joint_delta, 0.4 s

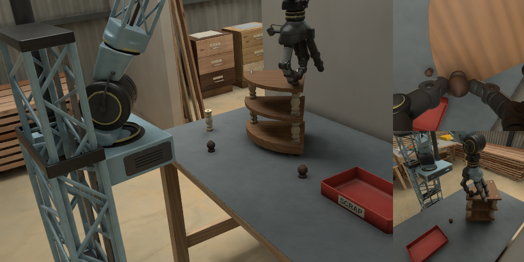R joints 35 24 34 105 -15 56 -5, 670 -92 295, 0 0 -100, 98 18 0, 25, tips 0 -25 175, 30 97 176, 0 23 177, -30 106 171. Torso joints 475. Base. Camera -301 -1013 684, 48 78 -39, 82 -56 -10

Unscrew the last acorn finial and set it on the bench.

R577524605500444516112485t500518493i500499500m500472488r500502499 T499 B500500500
